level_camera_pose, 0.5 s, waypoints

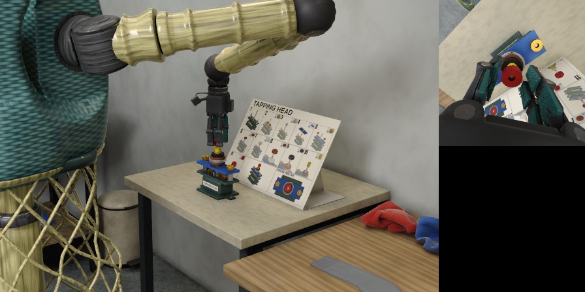R -2 521 1887, 0 100 0, 29 0 96, 43. Base. Camera 708, 0 28 96, 100 -1 0
R500630722500600500529500596043 B500500500

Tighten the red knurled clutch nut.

R500630722501600500435500576043
